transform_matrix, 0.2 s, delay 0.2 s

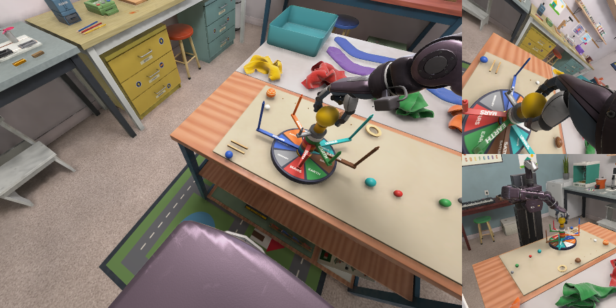R 501 31 202, 0 -1 -100, 37 93 -1, 48, tips 13 9 105, 20 70 105, 5 69 106, -8 34 55, -18 33 50. Base. Camera 106 39 514, 43 32 -85, 59 -80 0
matrix: -0.930 0.367 -0.004 0.501 0.367 0.930 -0.009 0.031 0.001 -0.009 -1.000 0.202; gripper: 0.048; thumb: 0.013 0.009 0.105; index: 0.020 0.070 0.105; middle: 0.005 0.069 0.106; ring: -0.008 0.034 0.055; little: -0.018 0.033 0.050
base: 0.000 0.000 0.000

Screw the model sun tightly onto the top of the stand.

matrix: -0.448 0.894 -0.006 0.500 0.894 0.448 -0.005 0.031 -0.002 -0.007 -1.000 0.202; gripper: 0.030; thumb: 0.014 0.028 0.102; index: 0.019 0.060 0.104; middle: 0.005 0.059 0.103; ring: -0.008 0.034 0.052; little: -0.018 0.033 0.048
